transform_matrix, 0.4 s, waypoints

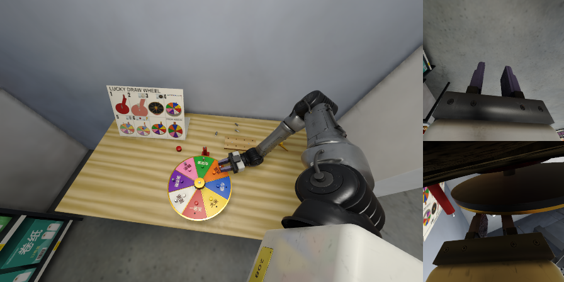R 316 -321 77, 65 76 -8, -76 65 0, 28. L 360 330 187, 0 0 -100, -86 -51 0, 34. Base. Head -56 57. Camera 199 -58 737, 31 -46 -83, -83 -56 0
right matrix: -0.054 -0.759 0.649 0.316 -0.063 0.652 0.756 -0.321 -0.997 0.000 -0.083 0.077; gripper: 0.028
left matrix: 0.506 -0.863 0.002 0.360 -0.863 -0.506 0.004 0.330 -0.003 -0.004 -1.000 0.187; gripper: 0.034
base: 0.000 0.000 0.000
head: -0.977 0.988

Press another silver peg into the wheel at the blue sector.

right matrix: -0.103 -0.707 0.699 0.313 -0.096 0.707 0.701 -0.334 -0.990 0.005 -0.141 0.099
base: 0.000 0.001 0.000
